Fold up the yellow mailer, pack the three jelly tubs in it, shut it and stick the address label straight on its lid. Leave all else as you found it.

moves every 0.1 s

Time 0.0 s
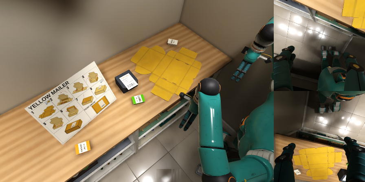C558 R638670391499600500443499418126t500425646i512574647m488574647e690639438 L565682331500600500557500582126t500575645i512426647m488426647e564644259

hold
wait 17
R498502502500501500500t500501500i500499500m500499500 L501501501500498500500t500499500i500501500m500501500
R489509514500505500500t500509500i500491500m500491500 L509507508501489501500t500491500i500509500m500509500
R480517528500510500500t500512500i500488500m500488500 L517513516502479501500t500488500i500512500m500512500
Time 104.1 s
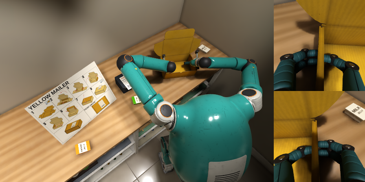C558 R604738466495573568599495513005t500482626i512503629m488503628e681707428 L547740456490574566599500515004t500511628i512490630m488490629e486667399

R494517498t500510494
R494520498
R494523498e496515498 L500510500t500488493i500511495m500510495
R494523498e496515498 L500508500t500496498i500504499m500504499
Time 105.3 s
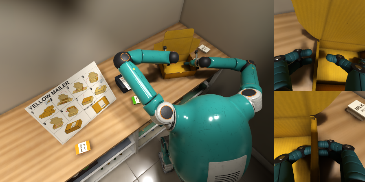C558 R603739466494575566599496514005t500482626i512504629m488503629e681709428 L548720453492577563598494520033t500525630i512475630m488476630e484655392

L504457501490485479500t500501499
L504458503489483477500
L504459503488482476500
L504459503487482476500e498491492
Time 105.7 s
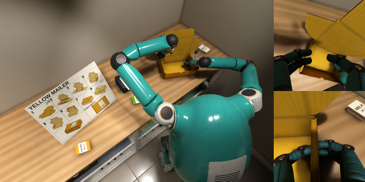C558 R603739466494575566599496514005t500482626i512504629m488503629e681709428 L550699452508587549580466549034t500526629i512475630m488475630e481651387

L503459503486481477500e502490495
L504460503484481480500e507490500
L504460504482480481500
L504460504481480482500
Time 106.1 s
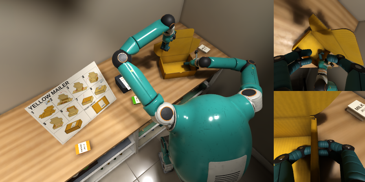C558 R603739466494575566599496514005t500482626i512504629m488503629e681709428 L553680453523592532549461578034t500526629i512475630m488475630e484646386

L504462505481480483500
L505471512481480484500
L506481521480480485500
L505493530480481488500
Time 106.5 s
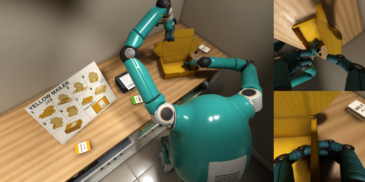C558 R603739466494575566599496514005t500482626i512504629m488503629e681709428 L556669458538591513516479597034t500526629i512475630m488475630e493644392

L505502536480483490500
L504506532484486492500
L503505523489490495500
L501503517492493497500
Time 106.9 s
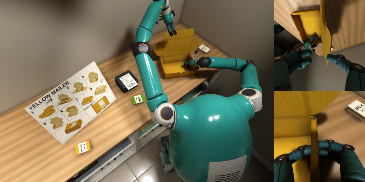C558 R603739466494575566599496514005t500482626i512504629m488503629e681709428 L558670468546589501497500600034t500526629i512475630m488475630e508648402

L501503516493494497500
L501504517493494497500
L501503516493494497500
L501503511495495498500
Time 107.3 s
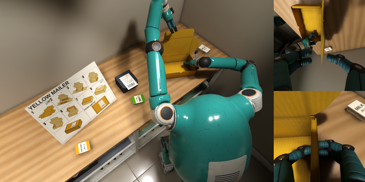C558 R603739466494575566599496514005t500482626i512504629m488503629e681709428 L559671474550587496488511599034t500526629i512475630m488475630e524651408

L500502505498497499500e523503504
hold
hold
hold
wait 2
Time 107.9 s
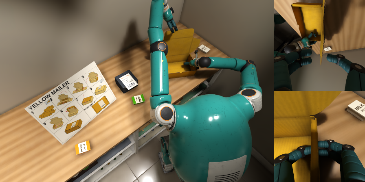C558 R603739466494575566599496514005t500482626i512504629m488503629e681709428 L559671474550586496487512598034t500526629i512475630m488475630e530652408

L498502503
hold
hold
R497515499t500509498i500488493m500488493
R498510500501500499500t500504499i500494497m500494497
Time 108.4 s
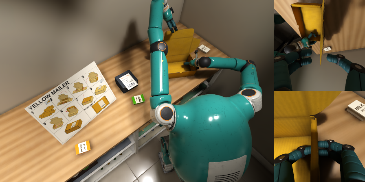C558 R603739466494575565599496514005t500482626i512504629m488503629e681709428 L559671474550586497487512598034t500526629i512475630m488475630e530652408

R499505501501500500500t500499500i500499500m500499500
R500501502t500498500i500502500m500502500
R498499502502500501500t500497500i500503500m500503500
R496499502502500502500t500497500i500504500m500504500
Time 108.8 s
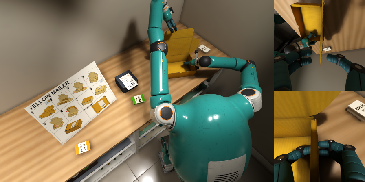C558 R603739466493576565599497514009t500480626i512505630m488505630e681709428 L558671474550586497487512598034t500526629i512475630m488475630e530652408

R495499501502500502500t500495501i500513500m500513500
R495498500501500502500t500495503i500511501
Rt500496503i500509501m500509501
Rt500498503
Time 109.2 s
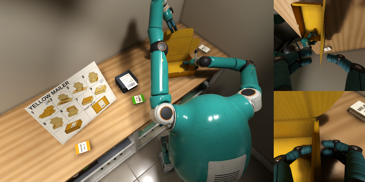C558 R601738466490575566599500515024t500474628i512515630m488515630e681709428 L559671474550586497487512598034t500526629i512475630m488475630e530652408

Rt500489506i500496501m500496501
Rt500491504i500495500
Ri500495500m500495500
Ri500495500m500495500
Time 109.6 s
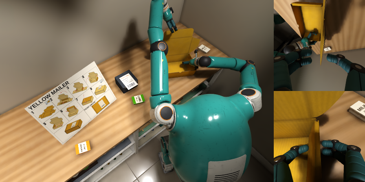C558 R601738466490575566599500514032t500465633i512513631m488513631e681709428 L559671474550586497487512598034t500526629i512475630m488475630e530652408

Ri500495500m500495500
Ri500495500m500495500
Ri500495500m500495500
Rt500501499i500499500m500499500
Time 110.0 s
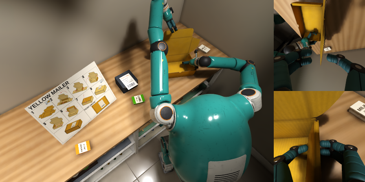C558 R601738466490575566599500514028t500464633i512508631m488508631e681709428 L559671474550586497487512598034t500526629i512475630m488475630e530652408

Rt500505498i500498498m500499498
R499501500t500509497i500497497m500497497
Rt500510496i500495496m500495496
Rt500507498i500495497
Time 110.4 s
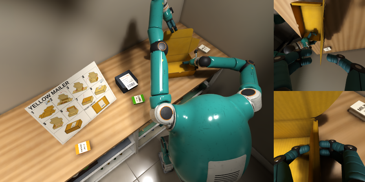C558 R601738466491575566599500514020t500470631i512507630m488507629e680709428 L559671475550586497487512598034t500526629i512475630m488475630e530652408

Ri500495498m500496498
hold
hold
Rt500502499m500498500
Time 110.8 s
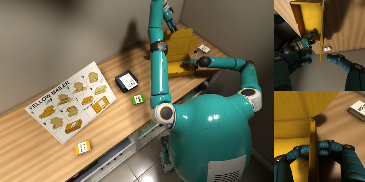C558 R601738466491575566599500514014t500473630i512503628m488504628e680709428 L559671475550586497487512598034t500526629i512475630m488475630e530652408

hold
hold
hold
hold
R500499499
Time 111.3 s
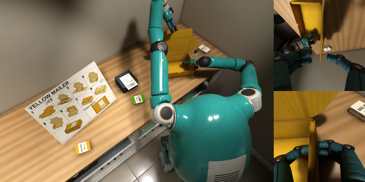C558 R601738466491575566599500514013t500473630i512503628m488503628e680709428 L559671475550586497487512598034t500526629i512475630m488475630e530652408

R500499498t500501499
hold
hold
R500499500500500497500
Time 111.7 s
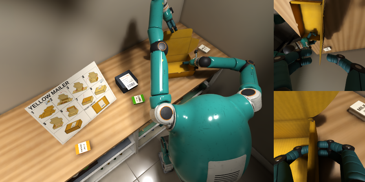C558 R601738466491575566599499514013t500473630i512503628m488503628e680709428 L559671475550586497487512598034t500526629i512475630m488475630e530652408

R500499500499500495500t500506497i500495497m500496497
R500499500499500494500t500512494i500491494m500492494
R500500500499500493500
R500499500498500493500t500516493i500487495m500487496
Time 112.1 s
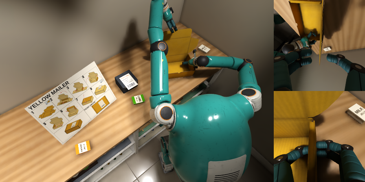C558 R601738466498576565598490514005t500477628i512500626m488499626e677708430 L559671475550586496487512598034t500526629i512475630m488475630e530652408

R500500500498501494500e491493505
R500500500t500516493
Rt500519490i500487492m500489493
Rm500489492
hold
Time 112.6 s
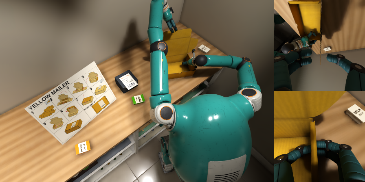C558 R601738466501577564598487514004t500477630i512499629m488498629e674706431 L559671475550586496487512598034t500526629i512475630m488475630e530652408

R500500500500499499500
hold
hold
R500501500500501498500
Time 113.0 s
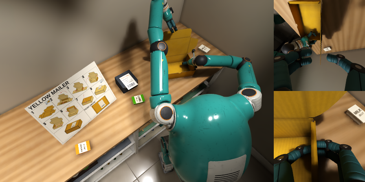C558 R601738466502577564598486514004t500477630i512499629m488498629e674706431 L559671475550586496487512598034t500526629i512475630m488475630e530652408

R500501500501502496500
R500501500501502495500
R500501500501502495500
Rt500519490i500486489m500488490
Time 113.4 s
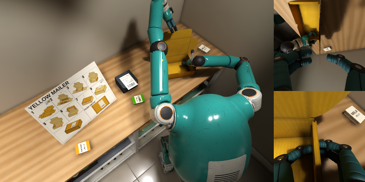C558 R601738466508575565597480511005t500477630i512499630m488498630e671706432 L559671475550586496487512598034t500526629i512475630m488475630e530652408

R500501499
hold
R500501500
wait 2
R500502500
R500503500500500500500
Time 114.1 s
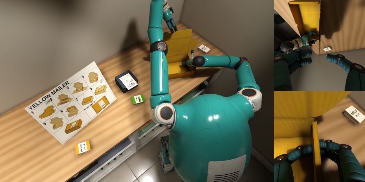C558 R601738465508575565598481511005t500477630i512499630m488498630e671707432 L559671474550586496487512598034t500526629i512475630m488475630e530652408

R500505500
R500507500499500500500
R500510500
R500512500t500518491i500485488
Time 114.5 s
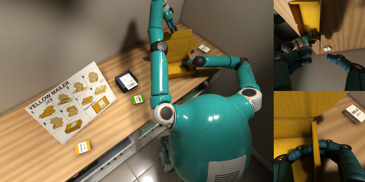C558 R601738465506576565598483511004t500478629i512499629m488498629e672707431 L559671474550586497487512598034t500526629i512475630m488475630e530652408

R500515500t500519489i500487491m500488492 L500501501
R500518500499500498500
R501521500
R501523500
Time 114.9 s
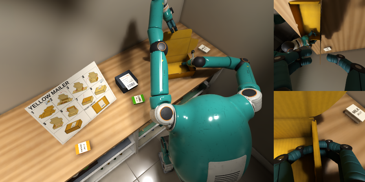C558 R601739466505575566598485510004t500479628i512500629m488499629e672708431 L559671474550586497487512598034t500526629i512475630m488475630e530652408

R501523499
hold
hold
hold
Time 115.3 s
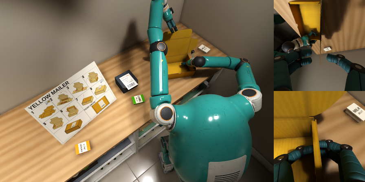C558 R601739465505576565598485510004t500479628i512500629m488500629e672708431 L559671474550586497487512598034t500526629i512475630m488475630e529652408

R502522500
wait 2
Rt500514493i500488493m500489493
R502523500t500512495i500490495m500491495
Rt500510496i500492496m500492496
